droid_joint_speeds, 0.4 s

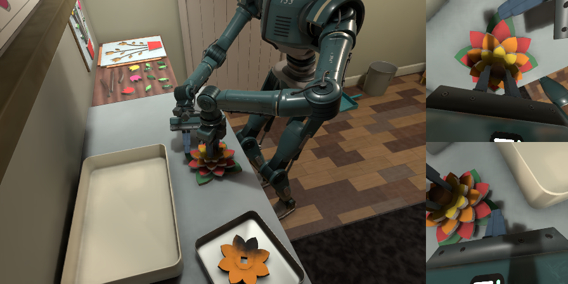R joints 45 -4 -51 57 -129 52 -30, 556 142 27, 28 64 -72, 92 -39 1, 0. L joints 71 44 -85 91 -104 83 -8, 488 228 68, 0 1 -100, -83 -56 -1, 29. Torso joints 421. Base. Camera 736 822 702, -28 -68 -68, -90 43 -5

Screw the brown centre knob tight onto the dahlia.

[0.00, 0.00, 0.00, 0.00, 0.00, 0.00, 0.00, 1.00, 0.00, 0.00, 0.00, 0.00, 0.00, 0.00, 0.01, 0.58, 0.000, 0.000, 0.000, 0.000]
